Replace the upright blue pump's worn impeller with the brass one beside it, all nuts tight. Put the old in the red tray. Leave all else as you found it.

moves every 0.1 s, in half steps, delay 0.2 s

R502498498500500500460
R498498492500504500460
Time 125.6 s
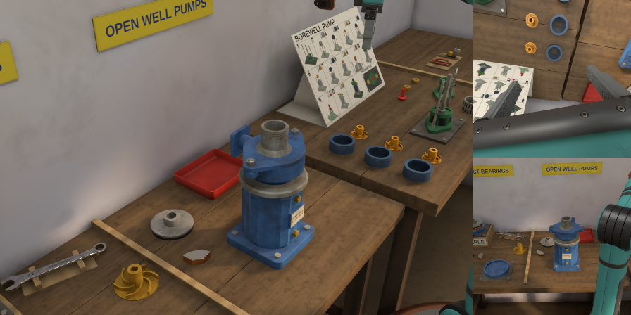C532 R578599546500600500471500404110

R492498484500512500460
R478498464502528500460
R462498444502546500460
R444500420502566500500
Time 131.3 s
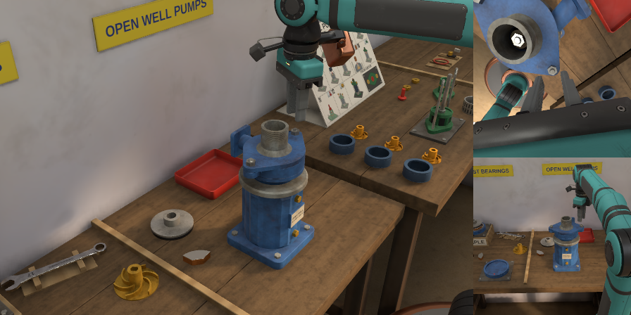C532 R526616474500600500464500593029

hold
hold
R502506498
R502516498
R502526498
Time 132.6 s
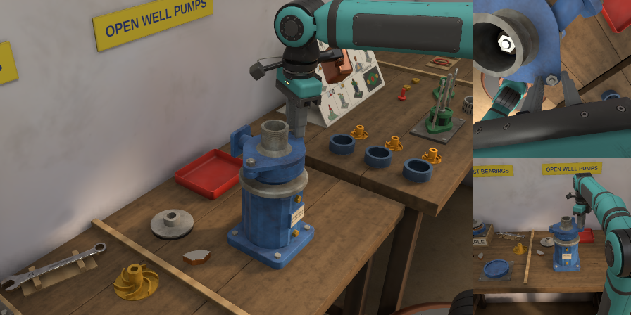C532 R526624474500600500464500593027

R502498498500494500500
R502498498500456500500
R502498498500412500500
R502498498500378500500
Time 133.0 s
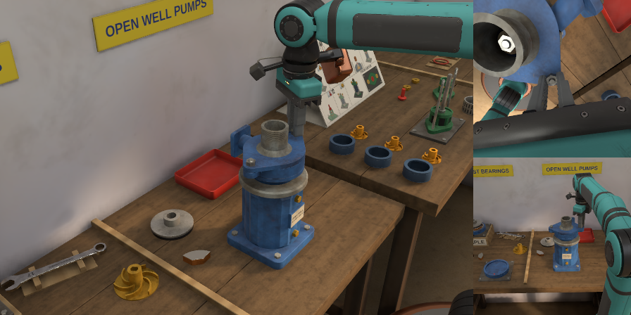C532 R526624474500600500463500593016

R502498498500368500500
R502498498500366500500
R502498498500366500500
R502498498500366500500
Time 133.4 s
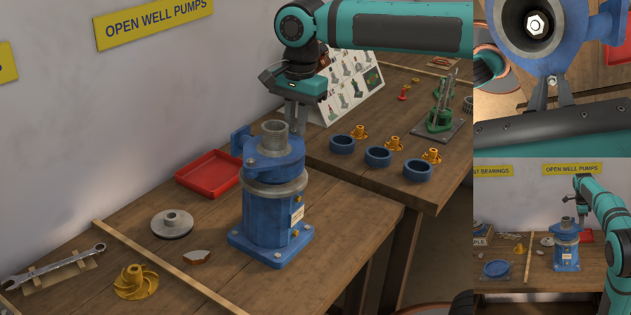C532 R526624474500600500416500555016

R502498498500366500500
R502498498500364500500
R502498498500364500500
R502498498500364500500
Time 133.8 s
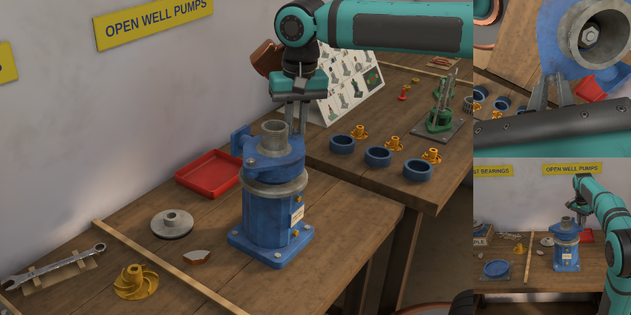C532 R526624474500600500403500477016

R502498498500366500500
R502498498500366500500
R502498498500366500500
R502498498500366500500
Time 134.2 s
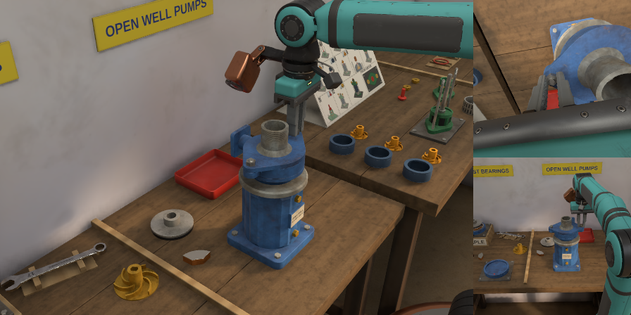C532 R526624474500600500451500413016

R502498498500366500500
R502498498500366500500
R502498498500364500500
R502498498500364500500
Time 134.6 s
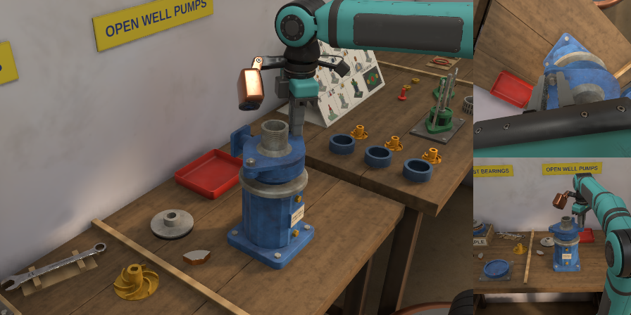C532 R526624474499600500529500404016

R502498498500366500500
R502498498502366500500
R502498498502366500500
R502498498502364500500
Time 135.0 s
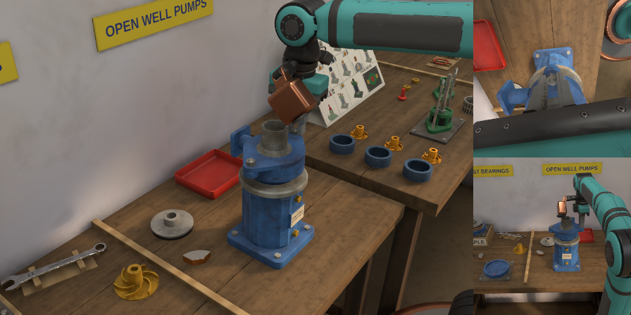C532 R526624474499600500590500456016

R502498498500364500500
R502498498500368500500
R502498498502402500500
hold
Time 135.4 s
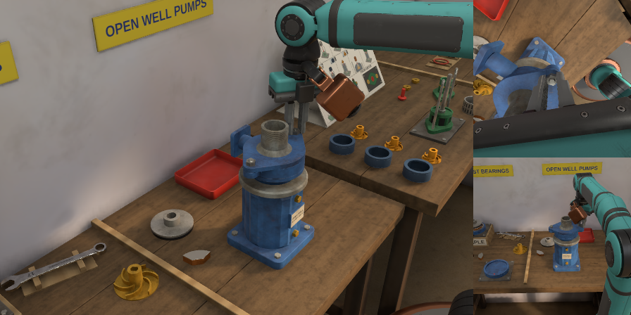C532 R526624474499600500593501536016

R502498498502482500500
hold
hold
R502498498500500500510
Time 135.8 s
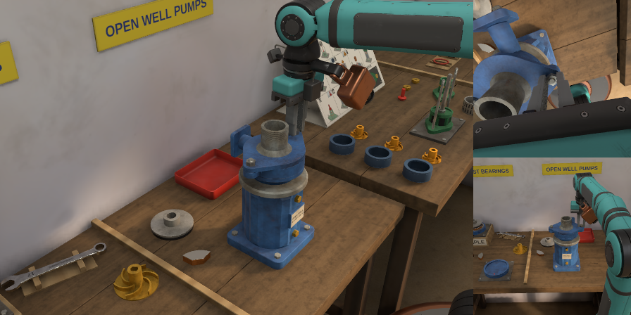C532 R526624474499600500570501571016

hold
hold
hold
R502498500500504500500
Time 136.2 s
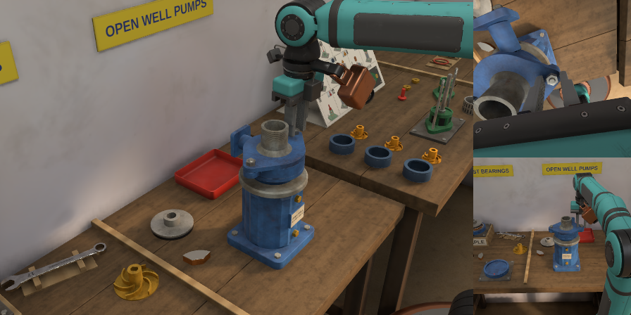C532 R526624474499600500569501572026

R502498500500538500500
R502498500500582500500
R500498500500618500500
R500498498500634500500
R502498498498638500500
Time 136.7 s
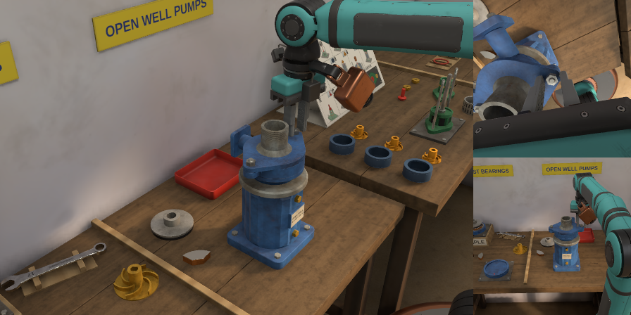C532 R526624474499600500577500563026

R502498498498638500500
R502498500500636502500
R502498500500636500500
R502498500500636502500
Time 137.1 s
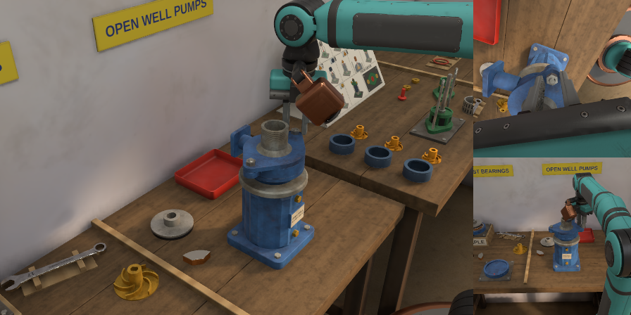C532 R526624474500600500599500489026

R502498498500638502500
R502498498500638502500
R502498498500638500500
R502498500500636500500
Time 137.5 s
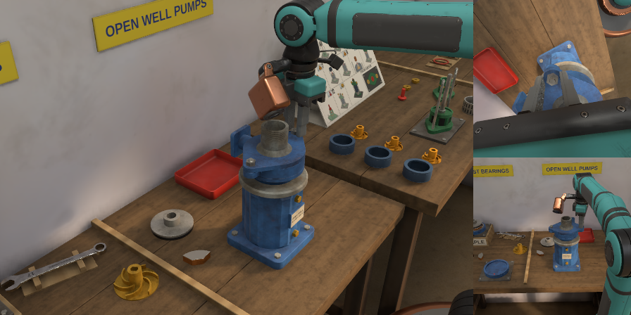C532 R526624474500600500551500414026

R502498500500636500500
R502498498500636500500
R502498498500638500500
R502498498500638500500
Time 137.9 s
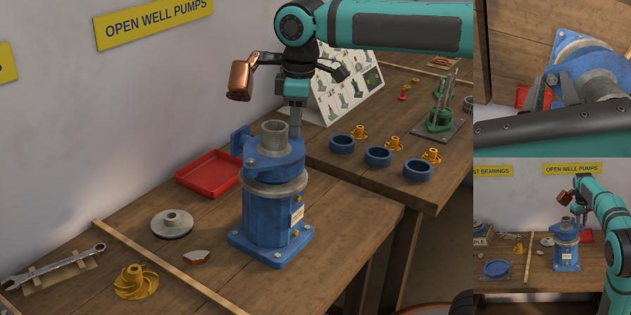C532 R526624474500600500481500402026

R502498500502638500500
R502498500502636500500
R502498498502636500500
R500498498500636500500
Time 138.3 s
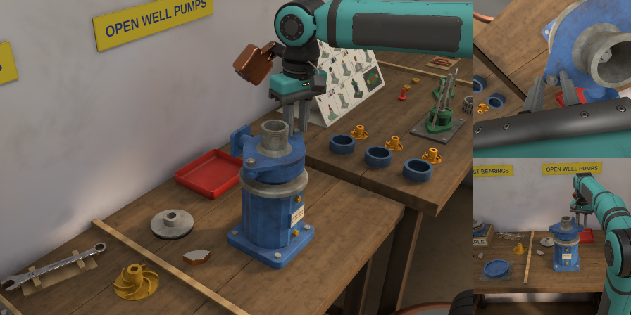C532 R526624474500600499409500458026

R500498498500638500500
R502498500500638500500
R502498500500638500500
R502498498500636500500
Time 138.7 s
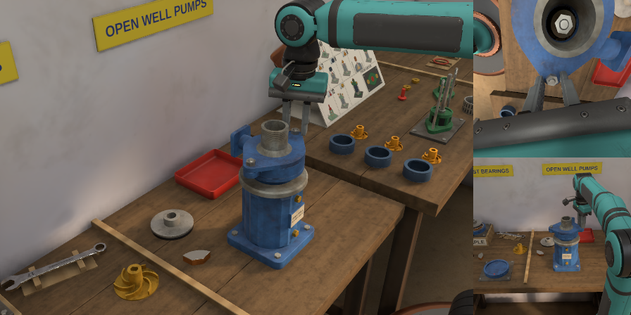C532 R526624474500600500408500538026

R502498498500608500500
R502498498500564500474
hold
hold
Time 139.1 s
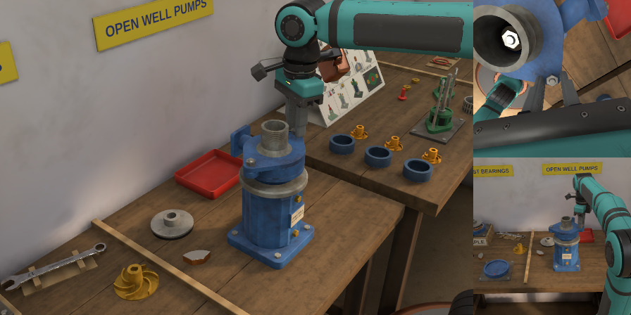C532 R526624474499600500463499593026

hold
hold
R502498498500470500500
R502498498500426500500
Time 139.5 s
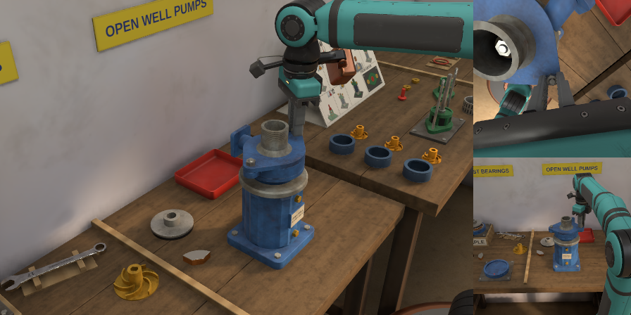C532 R526624474499600500473499596016

R502498498500386500500
R502498498500368498500
R502498498500364498500
R502498498500364500500
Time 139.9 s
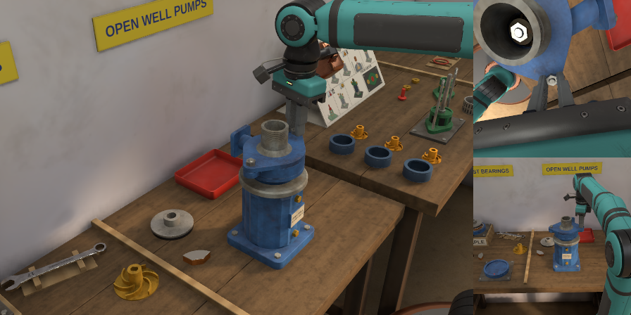C532 R526624474499600500441499581016

R502498498500364500500
R502498498500364500500
R502498498500362500500
R502498498500362500500
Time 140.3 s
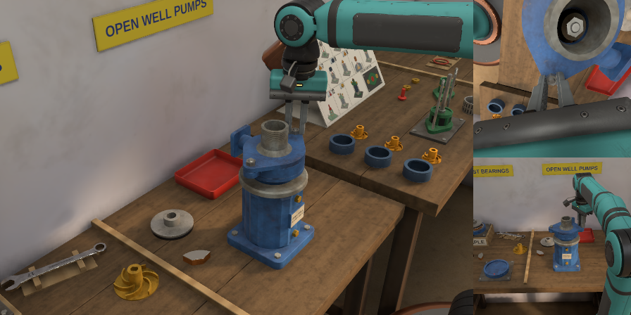C532 R526624474500600500400500502016

R502498498500362500500
R502498498500364500500
R502498498500364500500
R502498498500364500500
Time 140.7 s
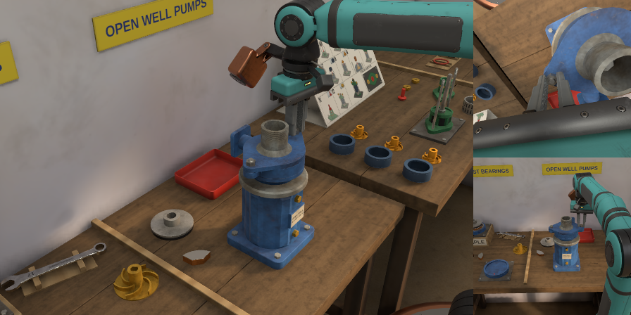C532 R526624474500600500432500427016

R502498498500362500500
R502498498500362500500
R502498498500362500500
R502498498500364500500
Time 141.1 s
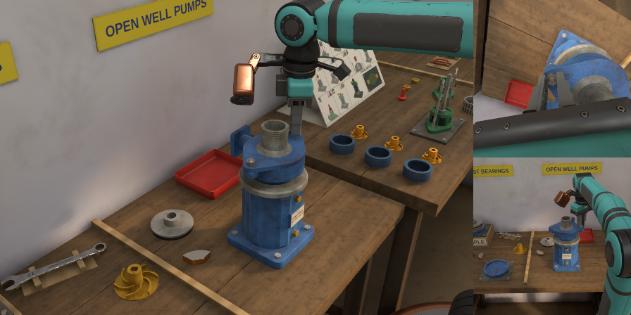C532 R526624474500600500508500400016

R502498498500364500500
R502498498500364500500
R502498498500362500500
R502498498500362500500
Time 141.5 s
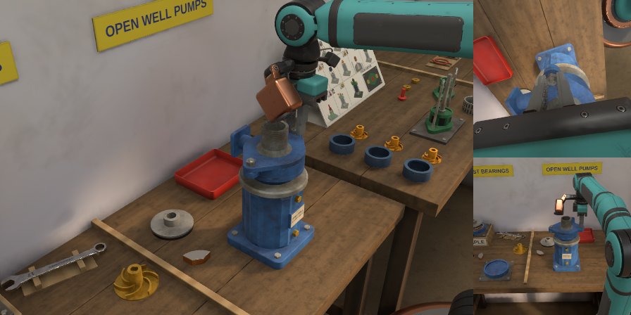C532 R526624474499600500579500438016

R502498498502362500500
R502498498502364500500
R502498498502364500500
R502498498500384498500
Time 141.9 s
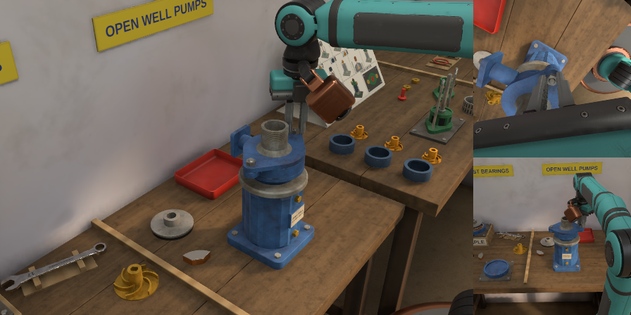C532 R526624474499600500600501507016

R502498498500426500500
hold
hold
hold
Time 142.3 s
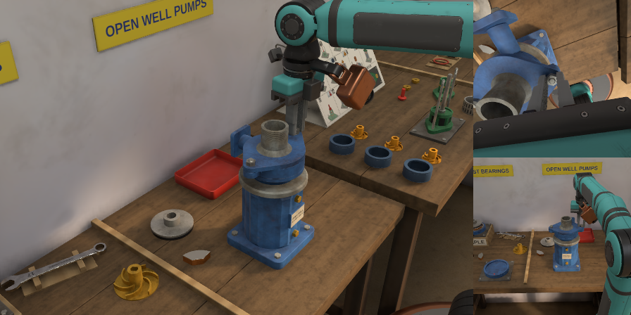C532 R526624474499600499571501571016

hold
R502498498502500500510
hold
hold
hold
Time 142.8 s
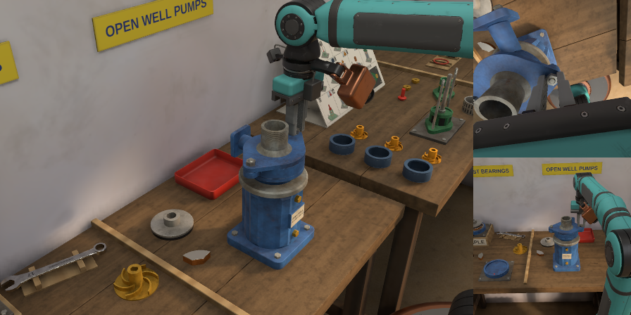C532 R526624474499600500569500572026

R500498500500522500500
R500498500498566500500
R502498500498606500500
R502498500500628500500
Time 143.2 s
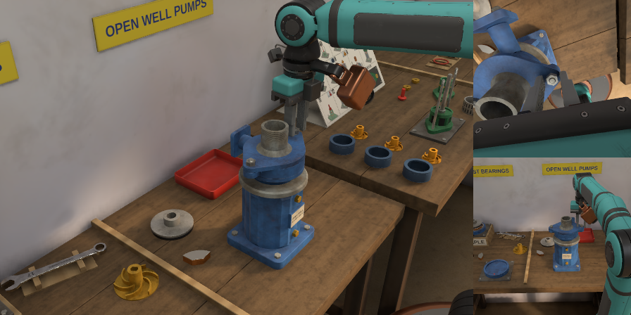C532 R526624474500600500574500567026

R502498500500634500500
R502498498500636500500
R502498498500638502500
R502498498500638502500
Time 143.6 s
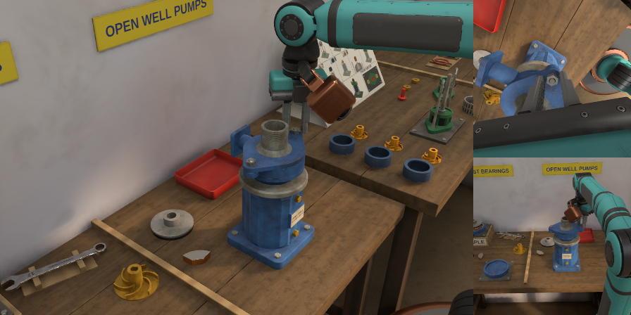C532 R526624474500600500600500498026

R502498500500638502500
R502498500498638502500
R502498500498636500500
R502498498500636500500
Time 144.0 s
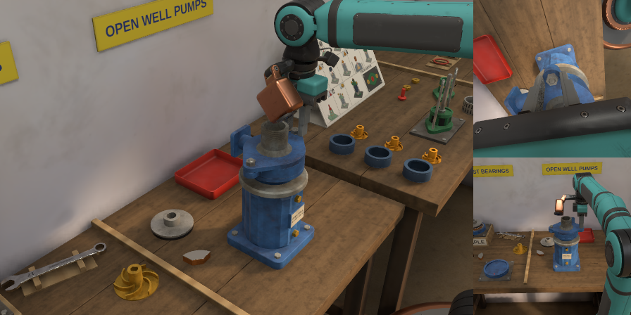C532 R526624474500600500566500425026

R502498498500636500500
R502498498500638502500
R502496498500638502500
R502496500500638500500
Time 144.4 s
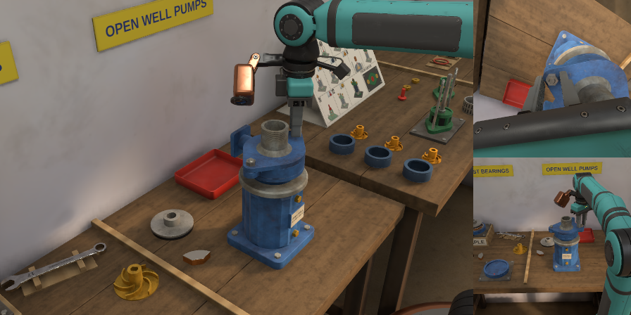C532 R526624474500600500489500401026

R502498500500636500500
R502498500500636500500
R502498498502636500500
R502498498500638498500
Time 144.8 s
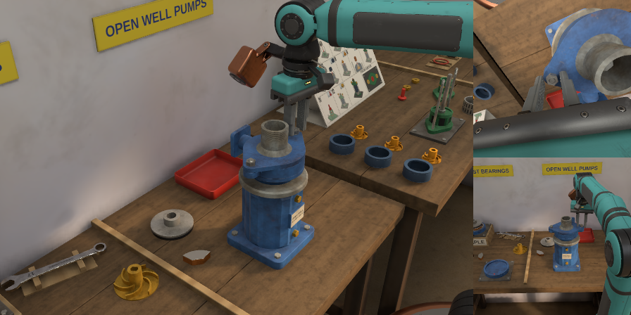C532 R526624474500600499425499433026

R500498498500638498500
R500498498500638500500
R502498498500636500500
R502498498500636500500
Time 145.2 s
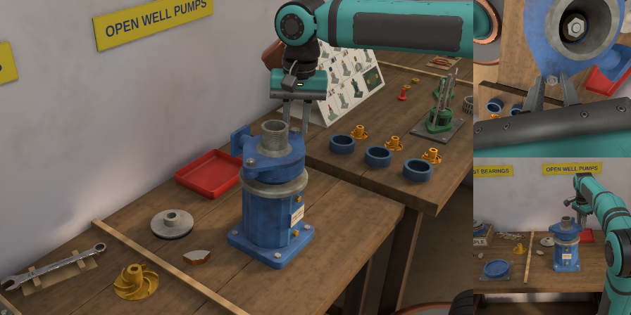C532 R526624474500600500402500520026

R502498500500636500500
R502498500500624500500
R502498500500582500500
R502498498500540500474
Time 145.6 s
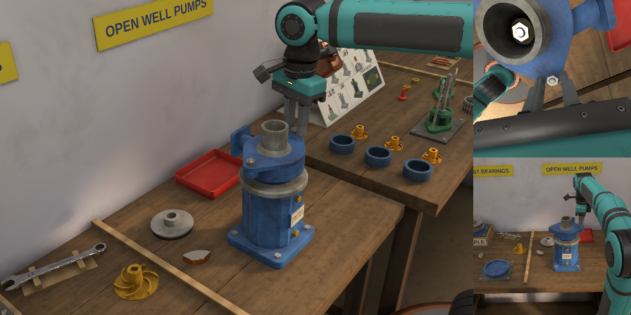C532 R526624474499600500449499586026

hold
hold
hold
R502498498500486500500
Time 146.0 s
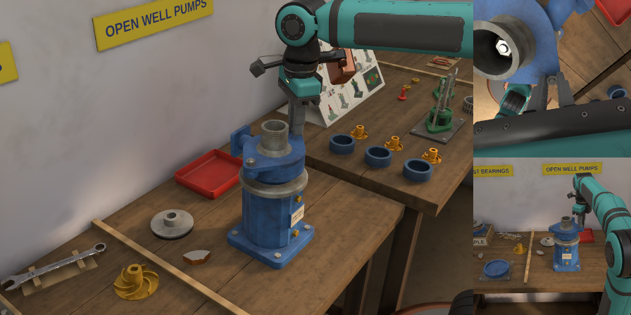C532 R526624474499600500473499596016

R502498498500444498500
R502498498500402498500
R502498498500374500500
R502498498500366500500
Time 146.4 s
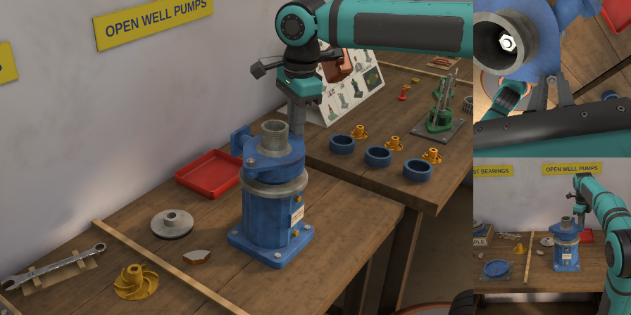C532 R526624474499600500463499593016

R502498498500362500500
R502498498500362500500
R502498498500362500500
R502498498500364500500
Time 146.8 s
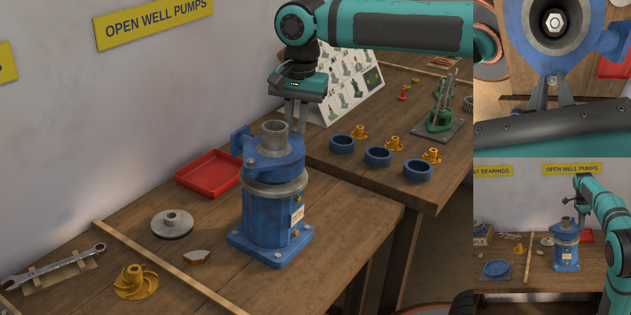C532 R526624474500600500405500530016

R502498498500364500500
R502498498500364500500
R502498498500362500500
R502498498500362500500
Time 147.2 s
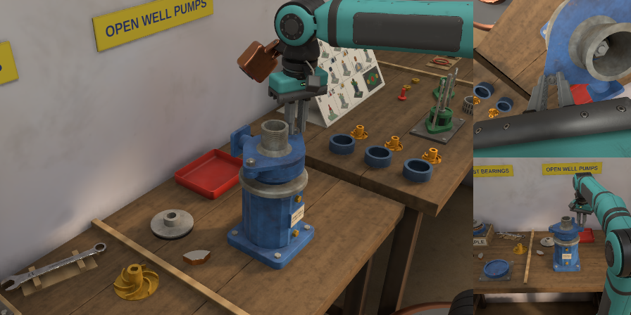C532 R526624474500600500413500450016

R502498498500362500500
R502498498500364500500
R502498498500364500500
R502498498500364500500
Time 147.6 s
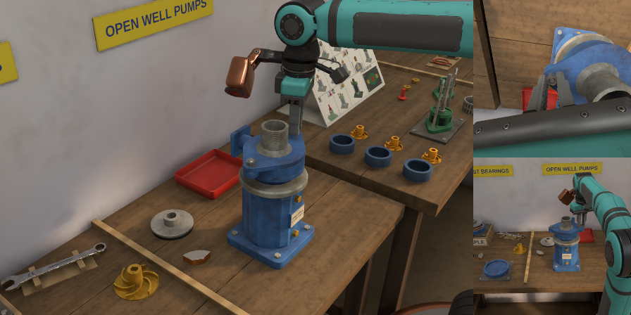C532 R526624474500600500479500402016

R502498498500362500500
R502498498500362500500
R502498498500362500500
R502498500500364500500
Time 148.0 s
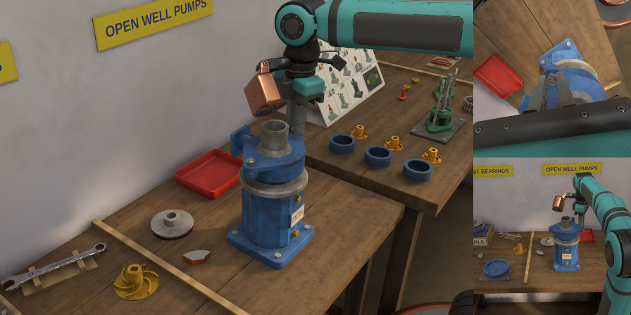C532 R526624474500600500558500418016

R502498500502364500500
R502498500502364500500
R502498498502362500500
R502498498502362500500
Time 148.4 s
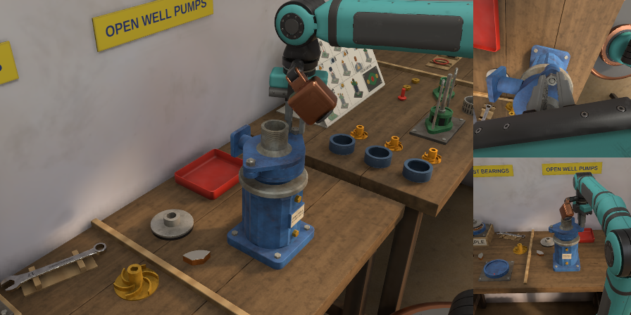C532 R526624474500600500599500488016

R502498498500370500500
R502498498500410500500
R502498500500454500500
hold
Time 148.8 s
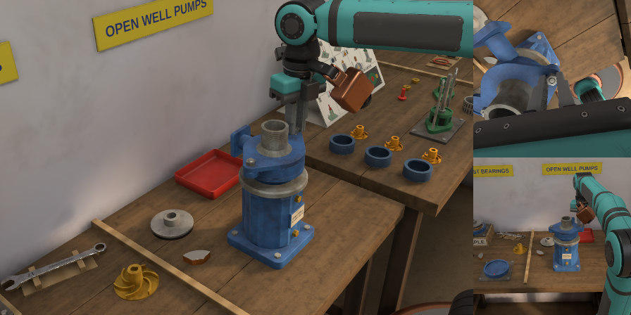C532 R526624474500600500583501556016

hold
hold
R502498498500500500510
hold
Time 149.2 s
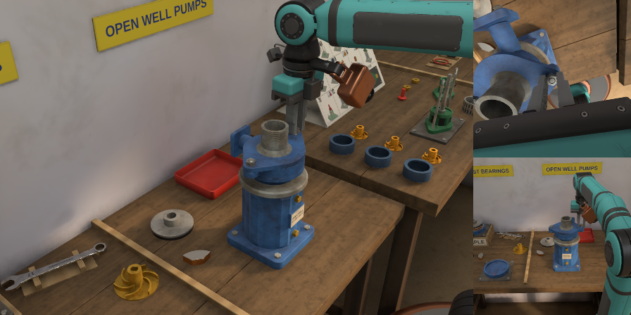C532 R526624474500600500570501572016

hold
hold
R500498500502508500500
R500498500500546500500
R502498500500590500500
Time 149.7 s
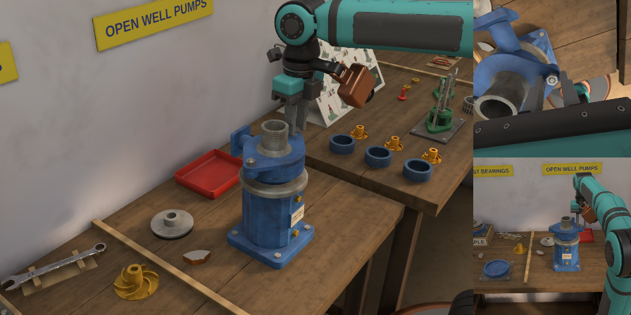C532 R526624474500600500570500572026

R502498498500622500500
R502498498500634500500
R502498498500636500500
R502498500500636502500
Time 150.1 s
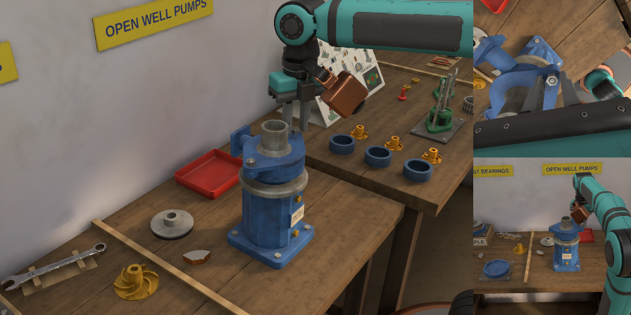C532 R526624474500600500593500536026

R502498500500638502500
R502498500500638502500
R502498498500638502500
R502498498500636500500
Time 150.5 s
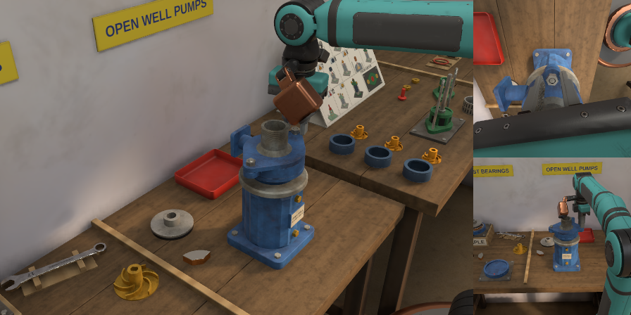C532 R526624474500600500590500456026

R502498498500636500500
R502498500500636502500
R502498500500638502500
R502498498500638502500
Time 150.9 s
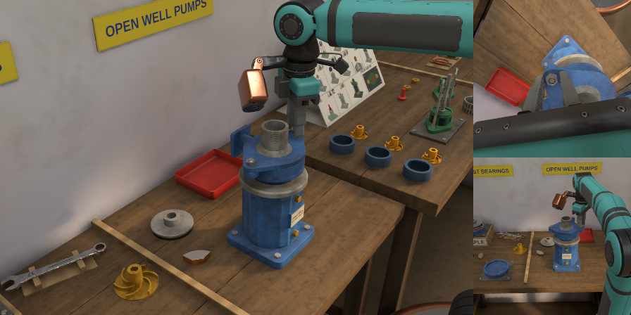C532 R526624474500600500518500402026

R502498498500638500500
R502498498500636500500
R502498500500636500500
R502498500500636500500
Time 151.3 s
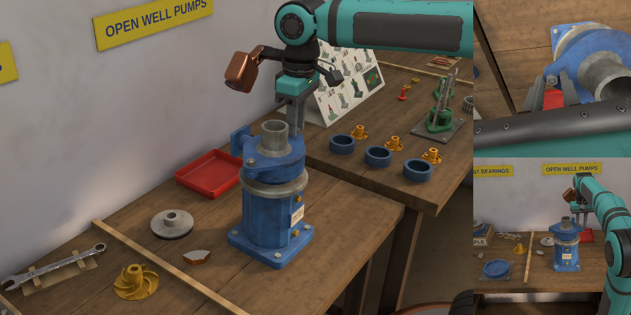C532 R526624474500600500439500421026

R502498500500638500500
R500498498500638500500
R500496498500638500500
R502496498500636498500
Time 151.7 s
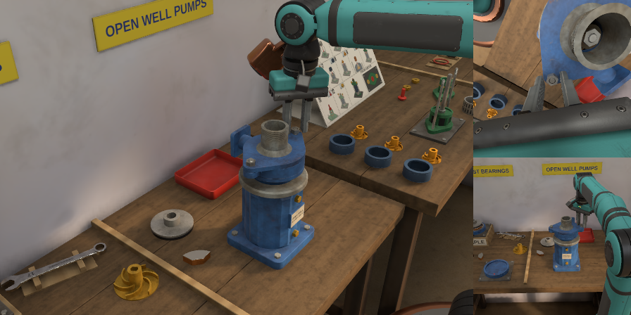C532 R526624474499600499400499491026

R502498500500636498500
R502498500500636498500
R502498498500634500500
R502498498500600500500
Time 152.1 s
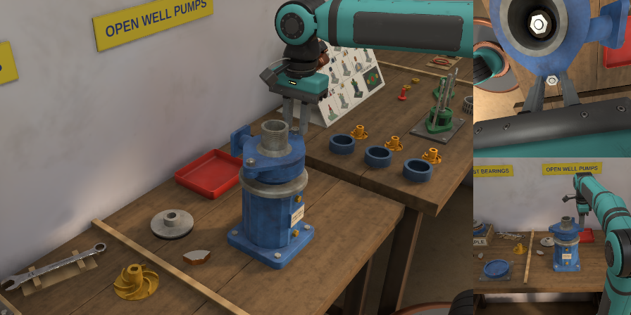C532 R526624474500600500426500568026

R502498498500556500474
hold
hold
hold
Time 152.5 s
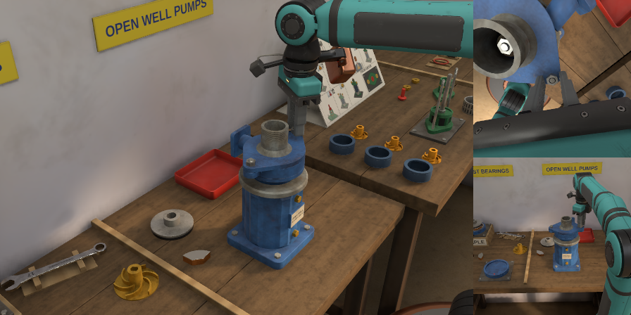C532 R526624474499600500471500596025

R502498498500496500500
R502498498500462500500
R502498498500418500500
R502498498500382500500
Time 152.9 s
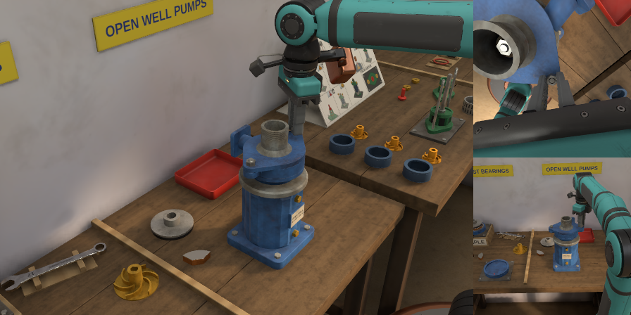C532 R526624474500600500473500596016

R502498498500368500500
R502498498500364500500
R502498498500362500500
R502498498502362500500
